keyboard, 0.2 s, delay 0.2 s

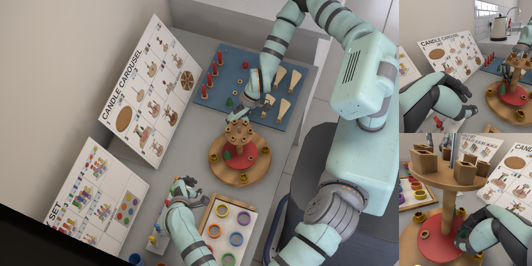R 12 1566 794, 16 87 -46, -98 10 -16, 11, tips 13 26 104, 18 47 105, 3 52 106. L -121 1463 582, 50 79 36, 59 -1 -81, 16, tips 13 -25 105, 18 -54 105, 3 -53 105. Base. Camera 2453, -7 89 46, 100 8 0

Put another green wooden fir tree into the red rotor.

R> x11
